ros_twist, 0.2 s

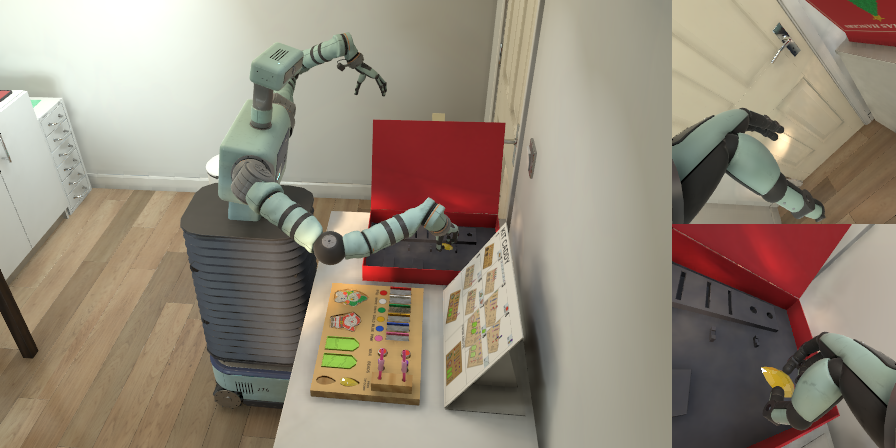R 648 -201 93, 1 -1 -100, 69 72 0, 10, tips 14 23 90, 14 55 91, 5 37 55. L 360 434 297, 0 0 -100, -100 0 0, 81, tips 13 11 103, 18 -89 104, 4 -89 105. Base. Camera 566 -1686 1266, -13 80 -59, 99 14 -4

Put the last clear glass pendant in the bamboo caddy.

right_twist: {linear: {x: -0.090, y: -0.142, z: 0.014}, angular: {x: -0.03, y: -0.02, z: -0.70}}
right_gripper: {position: 0.000}
right_thumb: {thumb_x: 0.000, thumb_y: 0.000, thumb_z: 0.000}
right_index: {index_x: 0.000, index_y: 0.000, index_z: 0.000}
right_middle: {middle_x: 0.000, middle_y: 0.000, middle_z: 0.000}
left_twist: {linear: {x: 0.000, y: -0.004, z: 0.002}, angular: {x: 0.00, y: 0.00, z: 0.00}}
left_gripper: {position: 0.081}
left_thumb: {thumb_x: 0.000, thumb_y: 0.000, thumb_z: 0.000}
left_index: {index_x: 0.000, index_y: 0.000, index_z: 0.000}
left_middle: {middle_x: 0.000, middle_y: 0.000, middle_z: 0.000}
cmd_vel: {linear: {x: 0.000, y: 0.000}, angular: {z: 0.00}}
